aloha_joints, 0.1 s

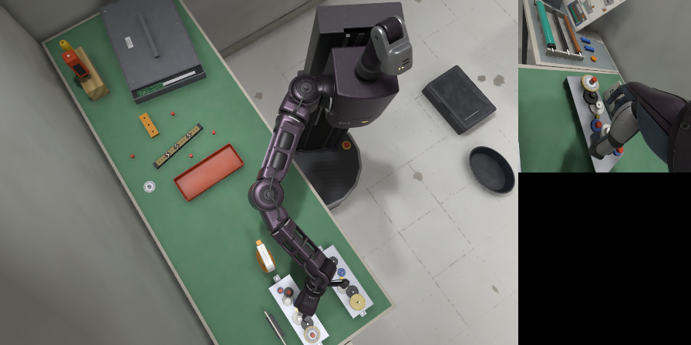R joints 87 30 -101 70 55 -64 77, 659 -174 955, 0 0 -100, 92 -40 0, 38, tips 13 5 95, 13 74 96, 5 37 62, -8 34 55, -18 32 50. Torso joints 703. Base. Camera 558 -317 2234, -25 1 -97, 6 100 0
[1.514, 0.519, -1.765, 1.226, 0.952, -1.123, 1.344, 0.47, 0.013, 0.005, 0.095, 0.013, 0.074, 0.096, 0.005, 0.037, 0.062, -0.008, 0.034, 0.055, -0.018, 0.032, 0.050, 0.703, 0.000, 0.000, 0.000]

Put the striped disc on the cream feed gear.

[1.527, 0.640, -1.768, 1.455, 0.911, -1.138, 1.364, 0.48, 0.013, 0.004, 0.096, 0.013, 0.074, 0.096, 0.005, 0.037, 0.062, -0.008, 0.034, 0.055, -0.018, 0.032, 0.050, 0.703, 0.000, 0.000, 0.000]
